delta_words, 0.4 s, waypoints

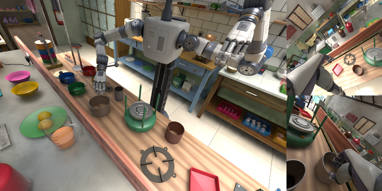R -227 568 702, 2 97 -26, 8 -26 -96, 22, tips 15 28 124, 21 65 125, 4 65 125, -12 66 122, -28 68 109. L 342 189 497, 0 100 0, 61 0 79, 96, tips 15 12 123, 24 -105 124, 6 -106 125, -10 -40 66, -21 -39 60. Base. Camera 688, 6 64 77, 100 -9 0

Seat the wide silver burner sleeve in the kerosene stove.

R right 1 down 30 near 1 tipaway 0 open 1t500500500i500501500m500500500l500500500 Lt500500500i500500500m500500500r500500500l501500500 B500500500
